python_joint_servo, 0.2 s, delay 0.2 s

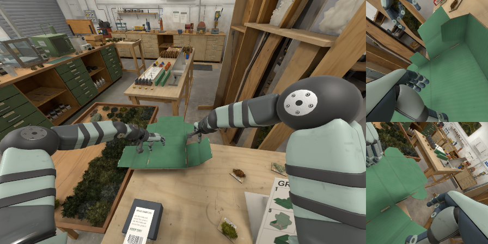R joints 136 2 25 101 19 2 -6, 568 -76 162, 0 0 -100, 98 19 0, 47, tips 13 -1 104, 12 81 104, 5 37 62, -8 34 56. L joints 109 36 43 89 16 -16 -85, 560 151 73, 1 0 -100, -53 85 0, 66, tips 12 0 104, 18 -78 106, 3 -79 105, -10 -79 102. Torso joints 806. Base. Head 0 43. Camera 138 1 664, 73 0 -68, 0 -100 0
right.servo_j([2.365, 0.028, 0.436, 1.770, 0.324, 0.029, -0.099])
right.gripper.move(0.047)
right.move_thumb(0.013, -0.001, 0.104)
right.move_index(0.012, 0.081, 0.104)
right.move_middle(0.005, 0.037, 0.062)
right.move_ring(-0.008, 0.034, 0.056)
left.servo_j([1.905, 0.623, 0.750, 1.559, 0.277, -0.273, -1.489])
left.gripper.move(0.066)
left.move_thumb(0.012, 0.000, 0.104)
left.move_index(0.018, -0.078, 0.106)
left.move_middle(0.003, -0.079, 0.105)
left.move_ring(-0.010, -0.079, 0.102)
torso.move(0.806)
base.move(0.000, 0.000, 0.000)
head.move(0.001, 0.749)

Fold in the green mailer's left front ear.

right.servo_j([2.374, 0.033, 0.434, 1.787, 0.324, 0.043, -0.099])
right.gripper.move(0.039)
right.move_thumb(0.012, 0.005, 0.096)
right.move_index(0.013, 0.074, 0.098)
left.servo_j([1.900, 0.617, 0.751, 1.550, 0.275, -0.275, -1.488])
left.move_thumb(0.012, -0.001, 0.104)
